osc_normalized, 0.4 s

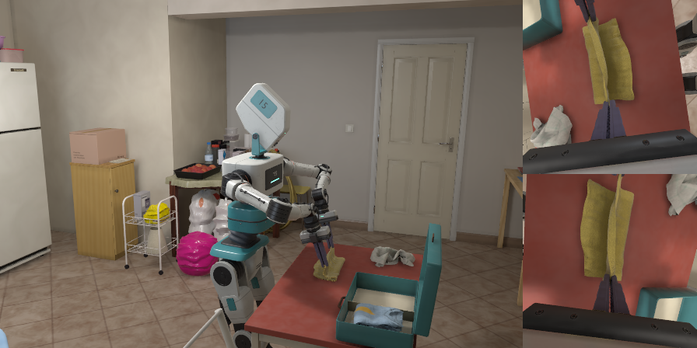R 423 -64 71, 31 8 -95, 95 7 31, 4. L 387 156 76, 32 -15 -94, -95 -7 -31, 3. Base. Camera 975 -1963 895, -41 89 -21, 91 42 0

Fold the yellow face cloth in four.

[-0.160, -0.008, -0.144, 0.005, -0.134, 0.001, 1.00, -0.170, -0.009, -0.159, 0.004, -0.136, -0.004, 1.00, 0.000, 0.000, 0.000]
